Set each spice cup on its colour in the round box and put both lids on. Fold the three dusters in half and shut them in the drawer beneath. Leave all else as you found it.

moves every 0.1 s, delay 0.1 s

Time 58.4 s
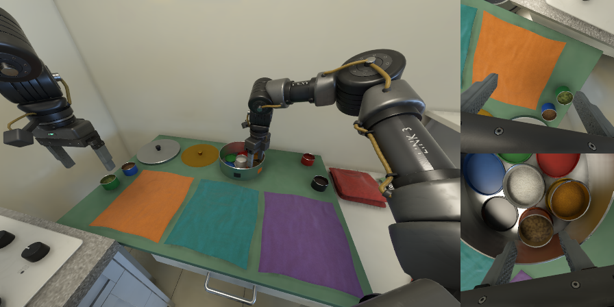C538 R526609376500600500569500572062e570522336 L404574329500600500401500511110e384497269 E486537

R527478491500513500500
R535491488500516500500
R537498487500517500500
R537501487499517500500
R537501487499517500500e534500488
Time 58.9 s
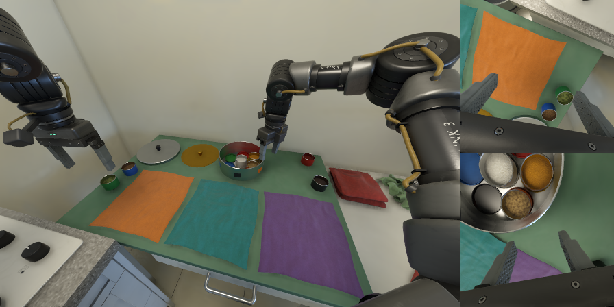C538 R539599372500600501583500555062e584517330 L404574329500600500401500511110e383497269 E486537

R537500487500517500500e532494484
R537500487500517500500e531494483
R537500487500517500500
R537501487500517500500
R536502487499517500500
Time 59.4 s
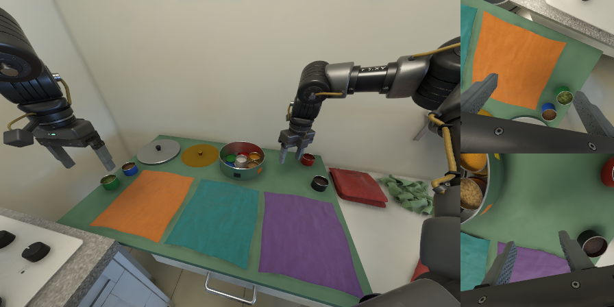C538 R559599365499600501596500527062e602516323 L404574329500600500401500511110e383497269 E486537

R537501487499517500500
R537500487500517499500
R537500487500517499500
R536501487500517500500
R535503488500517500500e524505479
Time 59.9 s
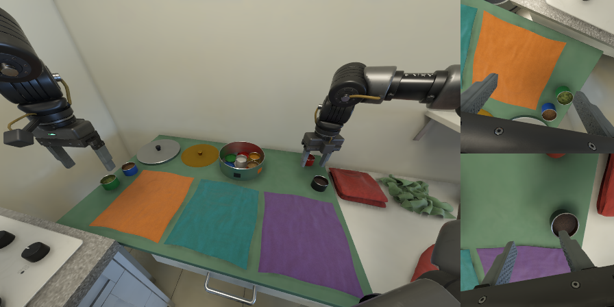C538 R578600358500600500600500496062e618521313 L404574329500600500401500511110e383497269 E486537

R527512490499513500500e517505485
R517519494499508500500
R508521497500504499500
R503517499
R500509500
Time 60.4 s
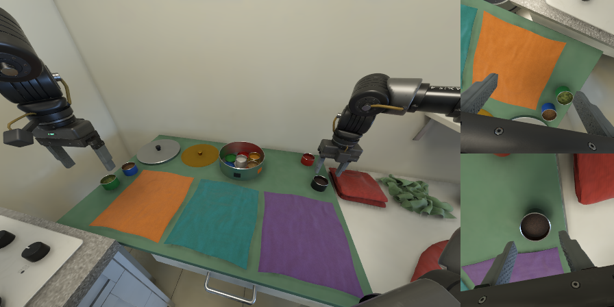C538 R590607354500600500597500476062e627525307 L404574329500600500401500511110e383497269 E486537

hold
hold
hold
R500503500500500500509
R500507500
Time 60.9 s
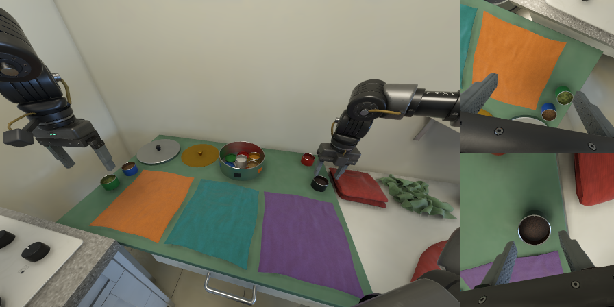C538 R590609354500600500597500476062e627527308 L404574329500600500401500511110e383497269 E486537

R499512500
R499514500
R499516500
R499516500
R499517500
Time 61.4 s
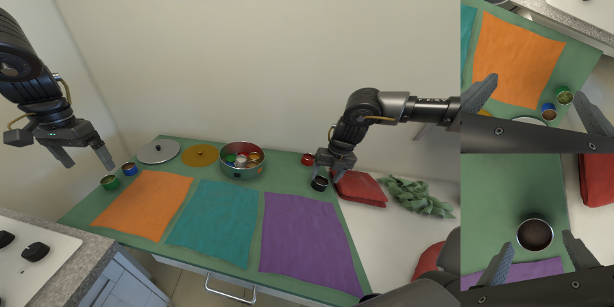C538 R590616354500600500597500476071e627530309 L404574329500600500401500511110e383497269 E486537

R499516500
R500513500
R499508500
R499504500
hold
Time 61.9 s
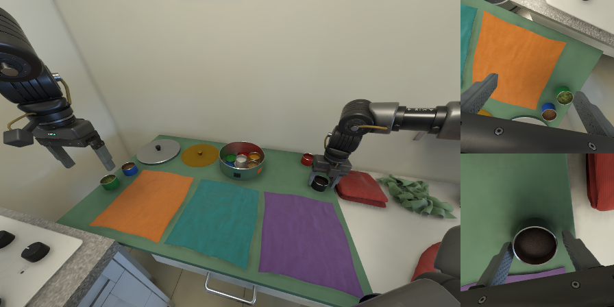C538 R589622354500600500597500476071e627533311 L404574329500600500401500511110e383497269 E486537

hold
hold
R500500500499500500497
hold
R500500500500499500497
hold
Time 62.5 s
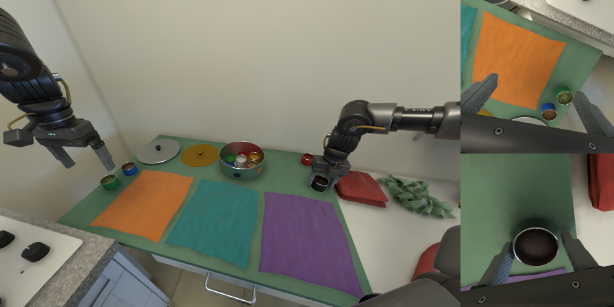C538 R589623354500600499597500476065e627533311 L404574329500600500401500511110e383497269 E486537

R500499499500500500497
hold
R500500500500500500497
hold
R500500500500500500497
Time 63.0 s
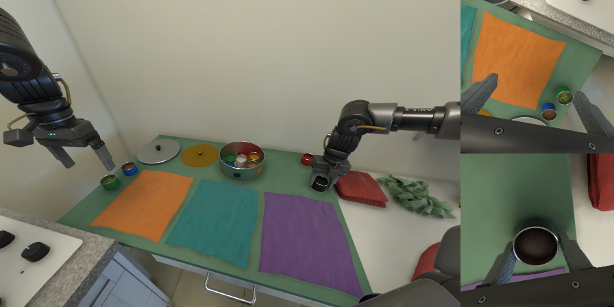C538 R589623354500600500597500477060e627533311 L404574329500600500401500511110e383497269 E486537

hold
R500500500500500500497
hold
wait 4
R500495500
R500489500
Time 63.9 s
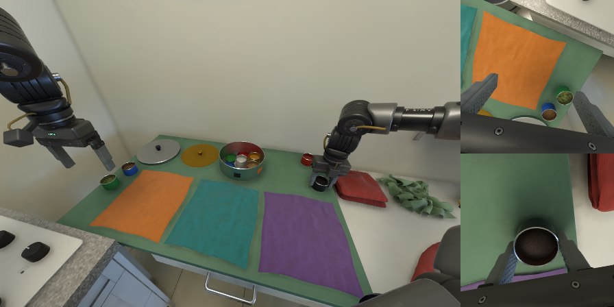C538 R589623354500600500597500477056e627533311 L404574329500600500401500511110e383497269 E486537

R500481499e500489495
R500475499e500486494
R500470500e499485494
R499467501e498484494
R496466501500501500500
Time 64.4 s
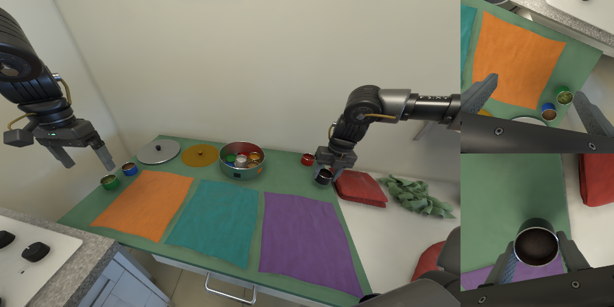C538 R589611354500600500597500477056e627528309 L404574329500600500401500511110e383497269 E486537

R491468502
R481475504
R473483505
R468491507
R467497508
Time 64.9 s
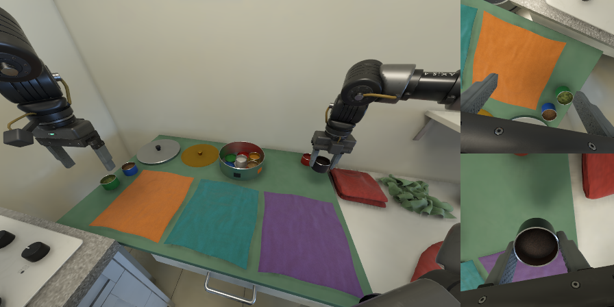C538 R580598356500600500597500476056e621520310 L404574329500600500401500511110e383497269 E486537

R466500507
R466500507e475492515
R466500507e474492514
R466499507e474494514
R465499507e473495514
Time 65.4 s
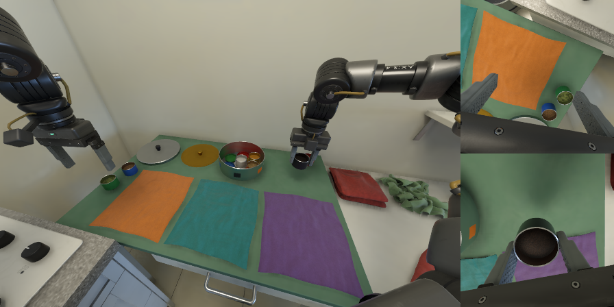C538 R563597360500600500597500476056e608516318 L404574329500600500401500511110e383497269 E486537

R465499508
R466500508
R467500507
R466499507
R465499507
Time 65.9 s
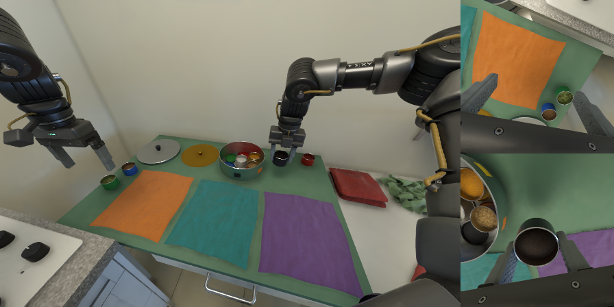C538 R543597364500600500597500476056e590514327 L404574329500600500401500511110e383497269 E486537

R466500507
R466500507
R466499508
R466499507e467498505
R466499507
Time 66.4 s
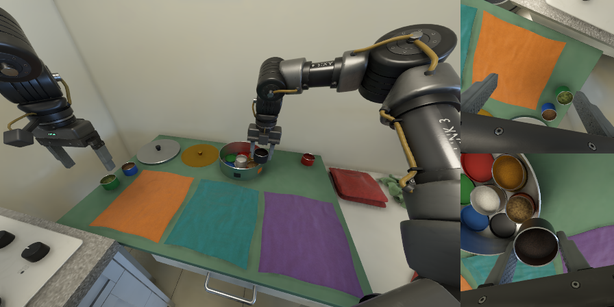C538 R527597368500600500597500476056e577514331 L404574329500600500401500511110e383497269 E486537

R467500507
R467502507
R469505507
R478512505
R489519502
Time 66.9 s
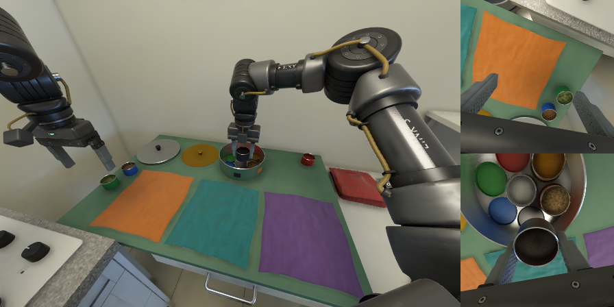C538 R510599372500600500597500476056e559515333 L404574329500600500401500511110e384497269 E486537

R497518501
R500514500
R500507500
hold
hold
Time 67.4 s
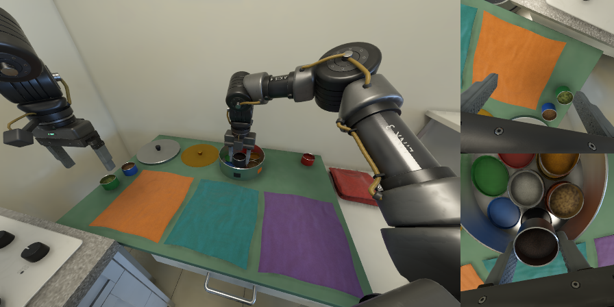C538 R508606372500600500597500476056e556520336 L404574329500600500401500511110e383497269 E486537

hold
R501503500
R501508499
R500513499
R500517500
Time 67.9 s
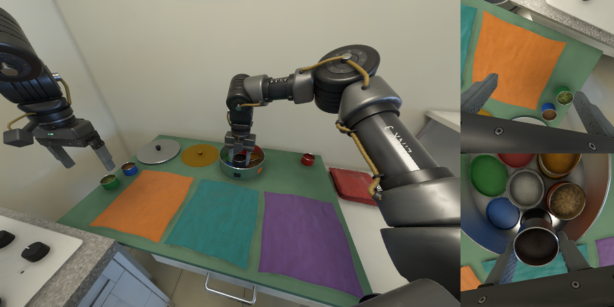C538 R508608372500600500597500476056e557521336 L404574329500600500401500511110e383497269 E486537

R500520500
R501520500501499500500
R500515499
R500510499
R500504500
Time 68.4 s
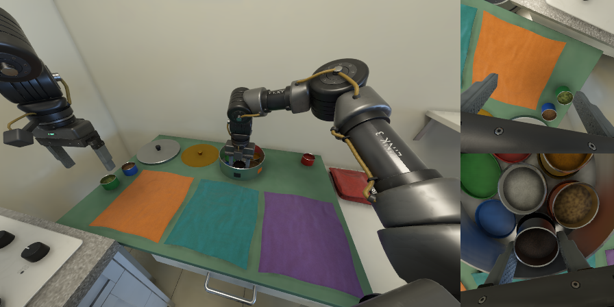C538 R508617372500600501597500477056e557527338 L404574329500600500401500511110e383497269 E486537

hold
R500500500
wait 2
R500501499
R500502499
R500503500
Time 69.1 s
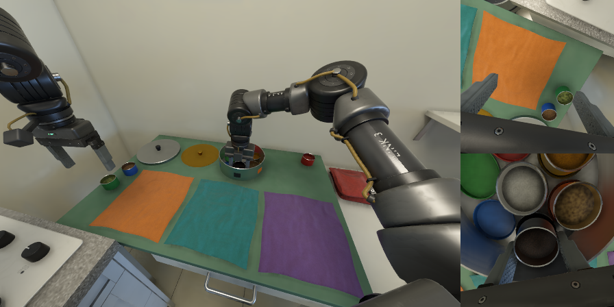C538 R508619372500600501597500477056e557528339 L404574329500600500401500511110e383497269 E486537

R500503500
R500503500499500500500
R500503500
R500503500
R500503500
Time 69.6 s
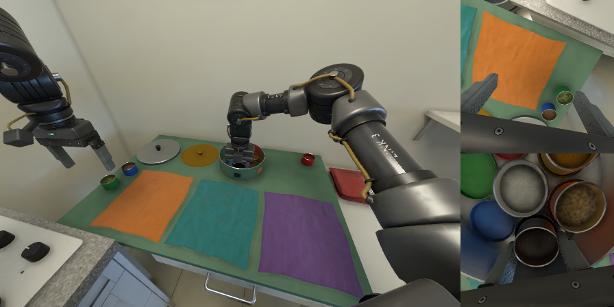C538 R508621372500600500597500477056e557530339 L404574329500600500401500511110e383497269 E486537

R500502500
R500502500
R500503500500501500500
R500503499
R500500500500500500500
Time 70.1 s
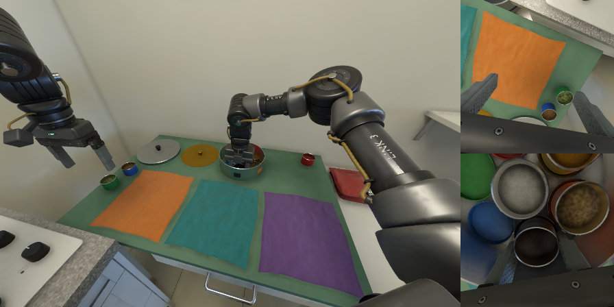C538 R508622372500600500597500476056e557530339 L404574329500600500401500511110e383497269 E486537

hold
hold
hold
hold
hold
R500500499500500500506
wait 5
R501493500
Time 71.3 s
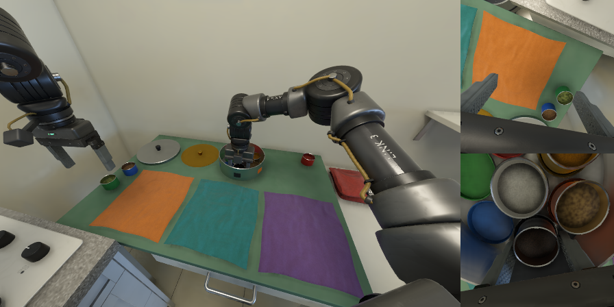C538 R508622372500600500597500476062e557530339 L404574329500600500401500511110e383497269 E486537

R501485500
R500475500
R500468500
R500461500
R502457500500502500500
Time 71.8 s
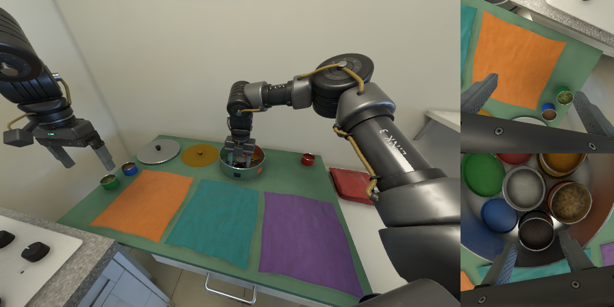C538 R508610372500600500597500476062e557525337 L404574329500600500401500511110e383497269 E486537

R506463500500507500500
R512473500500513500500e507481491
R516486501500517500500e511485492
R518495501500519500500e513492496
R518500501499520500500
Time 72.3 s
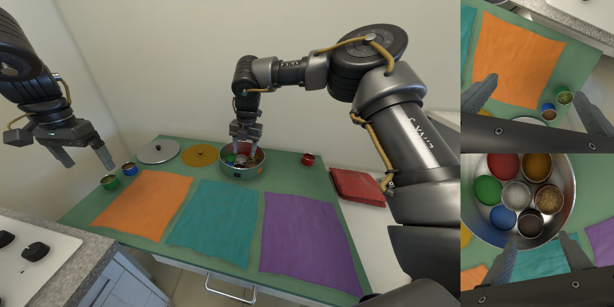C538 R515596372500600500589500454062e562514333 L404574329500600500401500511110e384497269 E486537

R518500501500520500500
R517501501500519500500e514498498
R517500501500519500500e513496497
R517499501500519500500e513498498
R518500500500519500500e515502500
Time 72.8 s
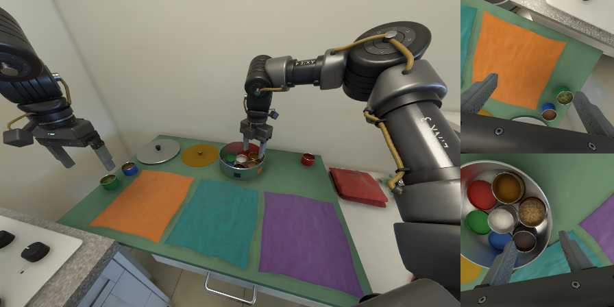C538 R523596373500600500570500429062e568514332 L404574329500600500401500511110e383497269 E486537

R518500501500519500500e515502499
R518500501500519500500
R518500501500520500500
R518500501500520500500e513500498
R517500501499519500500e510496496
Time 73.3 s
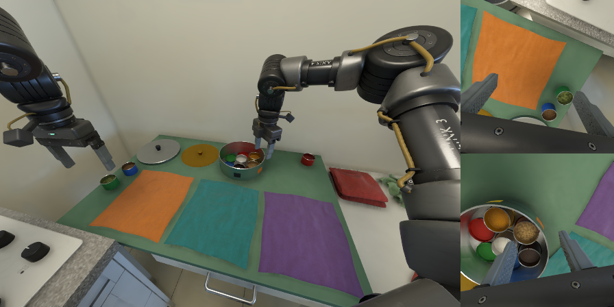C538 R532596373499600500541501409062e576515331 L404574329500600500401500511110e383497269 E486537

R517500501500519500500e511497496
R517500500500519500500e513500497
R518500500500519500500
R518500501500519500500
R518500502500519500500
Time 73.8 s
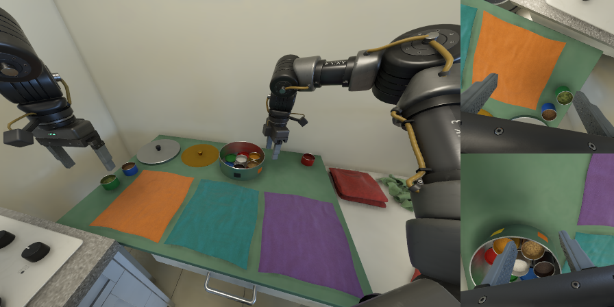C538 R541596373499600500507500400062e583514330 L404574329500600500401500511110e383497269 E486537

R517500502500520500500
R518500503500519500500e512499495
R518500503501519501500e511496494
R518500504502519501500e513498494
R518500505502520501500
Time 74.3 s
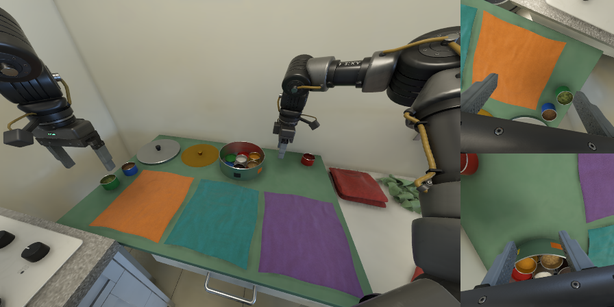C538 R551596375499600501472501404062e590515328 L404574329500600500401500511110e383497269 E486537

R519500506502519501500
R518501507502519501500
R518501507502519502500
R518500506502519502500
R519500507502519501500
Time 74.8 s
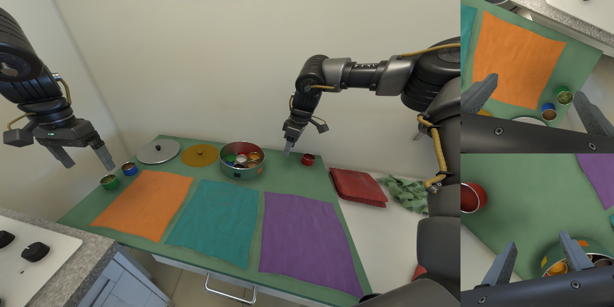C538 R560597378497600505440503420062e597517326 L404574329500600500401500511110e383497269 E486537

R519500507503519501500
R519501507503519501500
R519500507503519502500e511502495
R519500507502519502500
R518500507502519502500
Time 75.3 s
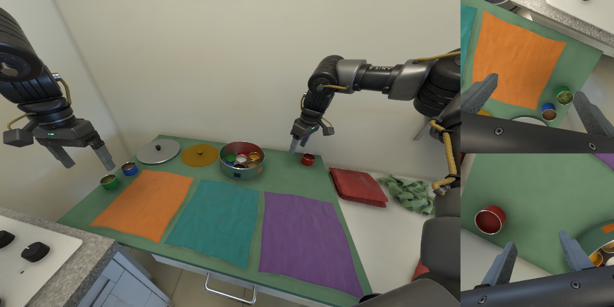C538 R570597382497599511416504446062e604520323 L404574329500600500401500511110e383497269 E486537

R519501507502519501500
R519501508503519501500
R519500507503518501500
R519500506502519502500
R519500507502519502500
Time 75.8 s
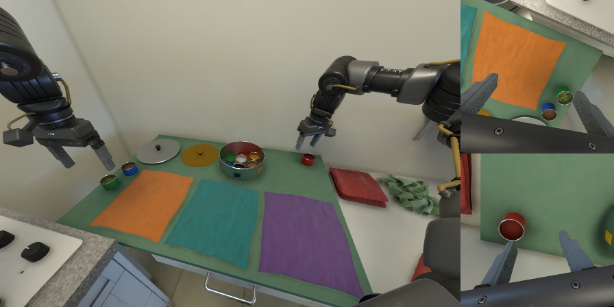C538 R580597386499599516403503477062e609522322 L404574329500600500401500511110e383497269 E486537

R519500507503519501500
R519501508503519501500
R519503508503519501500
R519508509502518501500e502505501
R514517511501512501500e499508504
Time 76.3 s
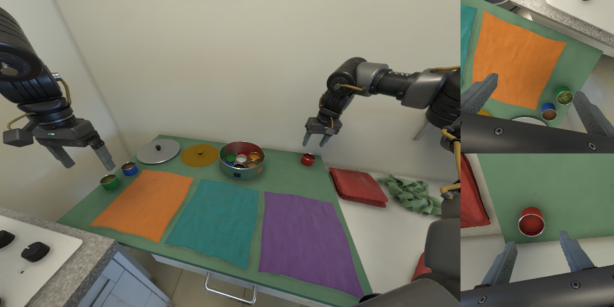C538 R590598390503598520401501512062e612525321 L404574329500600500401500511110e383497269 E486537

R508525513501506501500
R504524512
R503518508
R501509504
hold
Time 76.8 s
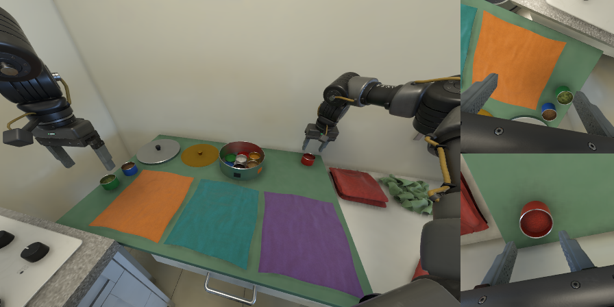C538 R594609395504598520402499521062e611531324 L404574329500600500401500511110e383497269 E486537

hold
hold
R500502500500500500509
R500506500
R500511500
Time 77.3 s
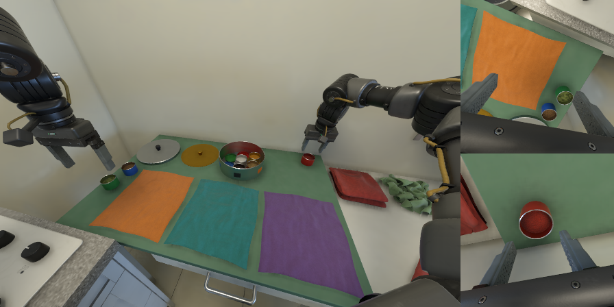C538 R594609395504598520402499521070e611531324 L404574329500600500401500511110e384497269 E486537

R500514500500500499500
R500517499
R499517500
R499516500
R500515500
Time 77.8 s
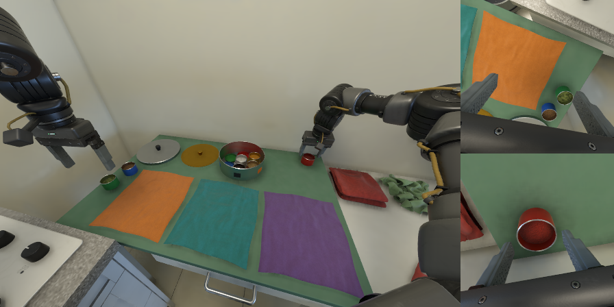C538 R594617395505598520402500520071e611535325 L404574329500600500401500511110e383497269 E486537

R500512500
R500509500
hold
hold
hold
